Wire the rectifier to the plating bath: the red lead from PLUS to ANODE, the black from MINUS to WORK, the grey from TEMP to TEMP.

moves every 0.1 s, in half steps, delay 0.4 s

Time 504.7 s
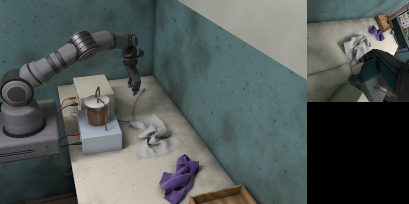C530 R482676585476595520548529417026t512513605i513565606m505537562e443605528

Rt500493499
hold
hold
B500502500
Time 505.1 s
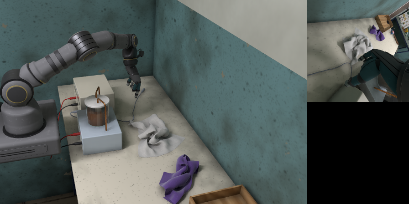C530 R482676585477595520548529417051t512497605i512583605m505537562e443605528

B498510500
B496524500
B493539501
B491551501
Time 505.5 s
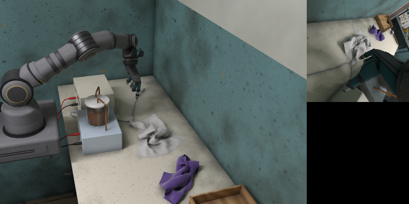C530 R482676585477595520548529417060t512490603i512589603m505537562e443605528

B489558501
B488561501
R499500498 B489559501
B490553500
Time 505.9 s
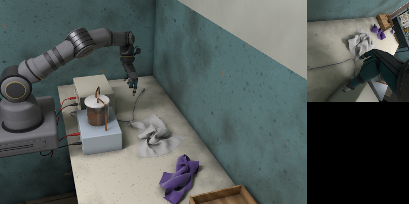C530 R477676595476595520548530417061t512490603i512589603m505537562e439605536

B492542500
B495528500
B498513500
hold
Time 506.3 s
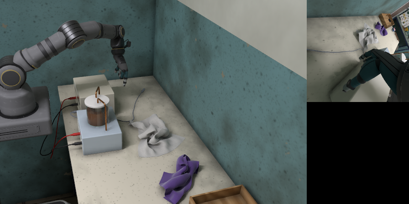C530 R465676617477595520548529417061t512490603i512589603m505537562e427605558

hold
hold
hold
hold
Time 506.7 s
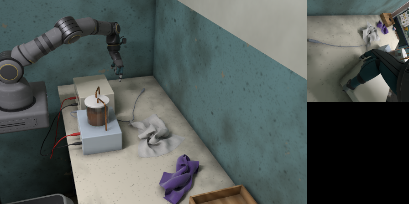C530 R460677626476595520548529417061t512490603i512589603m505537562e421605569

hold
R507504501500496496500t500506501i500495501
R518512506499490492500t500510499i500487496
R534524514500482485500t500513494i500482488
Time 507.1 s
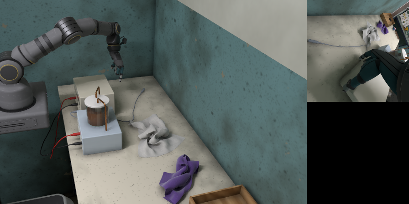C530 R460677626476595520548529417061t512490603i512589603m505537562e421605569

R547534519500474478500t500513488i500486488
R556542524502468473500t500511488i501490492
R561544526503464471500t501511492i502490498
R561546526505462470500t501511496i501490499
R564546527506462469500t501509498i501494499
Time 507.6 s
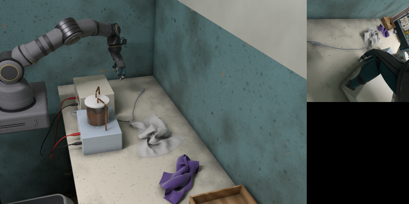C530 R463679627480596519554527420040t513502601i512572597m505537562e421606570

R561546526509462470500t500504499i500497499
R564546527512460471500i500499500
R563546525513460470500
R563546525514460472500t501502500
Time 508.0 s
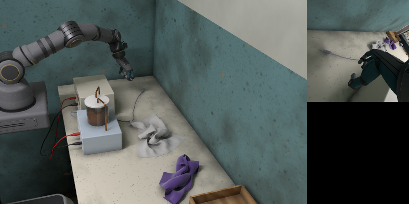C530 R472685631490598517570519431023t513514591i514561592m505537562e422610573

R557546521515464474500t500501500i500498500
R549546518513468479500t501504499i501495498m500500498
R533542512509478485500t500501500i500499500m500499500
R518534507i500502500m500500501
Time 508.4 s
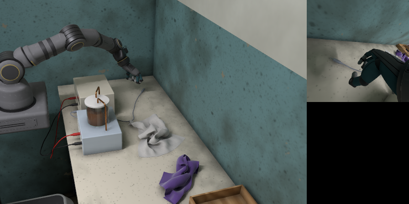C530 R484694636503598522587508451017t513518590i514559591m505537562e423614573

R507522501505494496500
hold
R501504497
hold
